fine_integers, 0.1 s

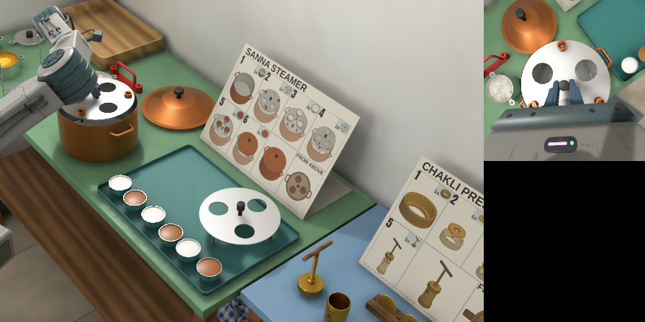R 614 -20 171, 28 -34 -90, -77 -64 0, 19. Camera -628 -1066 1271, 70 33 -64, 49 -87 8
61409,-1993,17070,26169,-12211,6001,1878

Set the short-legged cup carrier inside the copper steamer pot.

61457,-1974,13719,26176,-12209,6039,0
